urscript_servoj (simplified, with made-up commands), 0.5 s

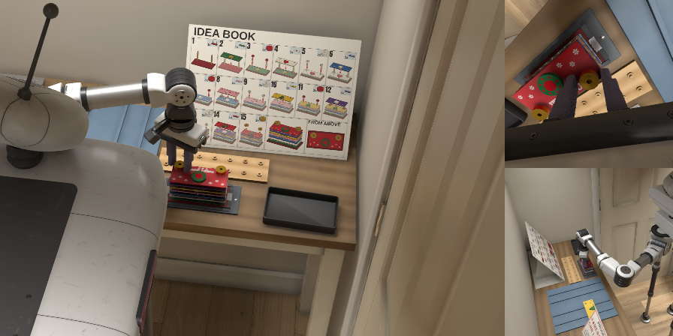R joints -34 92 80 112 84 98 127, 659 -172 88, 0 0 -100, 43 90 0, 32. Torso joints 554. Base. Camera -738 -356 1434, 72 1 -69, 8 -99 7
servoj([-0.5914, 1.6106, 1.3950, 1.9605, 1.4623, 1.7149, 2.2089])
rq_move(181)
set_torso([0.554])
set_base([0.000, 0.000, 0.0000])

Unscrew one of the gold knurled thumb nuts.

servoj([-0.5895, 1.5945, 1.3842, 1.9662, 1.4783, 1.7299, 2.8361])
rq_move(232)
